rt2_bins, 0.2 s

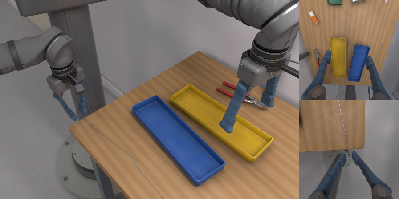R 351 -79 8, 7 3 -100, 41 -91 0, 20. L 694 277 194, 0 0 -100, 19 -98 0, 120. Camera 1024 -98 691, -66 26 -71, 39 92 -2

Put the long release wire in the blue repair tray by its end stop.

0 127 128 127 128 128 127 214 128 128 128 128 128 128 7
